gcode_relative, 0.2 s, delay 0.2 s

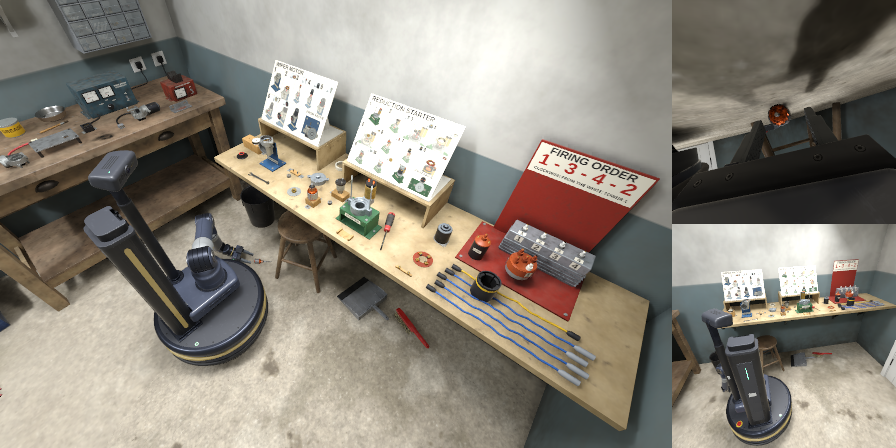R 408 215 35, 51 -70 -50, 80 60 -1, 58. Base. Camera -214 -1083 1771, 53 44 -73, 64 -77 0

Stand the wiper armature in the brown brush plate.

G91 G1 X1.1 Y-4.3 Z-1.6
